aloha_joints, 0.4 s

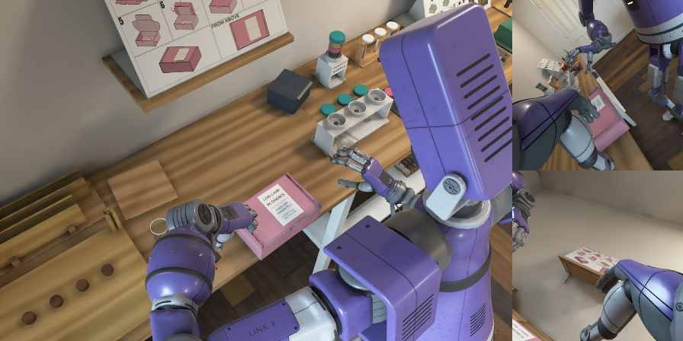R joints 31 62 -91 130 -95 -69 119, 318 -98 182, 85 36 -38, 35 15 93, 70, tips 15 4 124, 21 89 126, 4 89 125, -13 90 121. L joints 82 83 -83 121 112 -57 -66, 325 239 189, 10 0 -99, 2 100 0, 70, tips 15 -4 125, 21 -89 125, 4 -89 126, -12 -89 122. Torso joints 525. Base. Camera -77 505 1121, 46 -37 -81, -61 -79 2
[1.434, 1.449, -1.441, 2.120, 1.963, -0.996, -1.144, 0.73, 0.015, -0.004, 0.125, 0.021, -0.089, 0.125, 0.004, -0.089, 0.126, -0.012, -0.089, 0.122, 0.549, 1.077, -1.586, 2.268, -1.659, -1.198, 2.084, 0.73, 0.015, 0.004, 0.124, 0.021, 0.089, 0.126, 0.004, 0.089, 0.125, -0.013, 0.090, 0.121, 0.525, 0.000, 0.000, 0.000]

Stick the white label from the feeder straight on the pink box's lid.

done
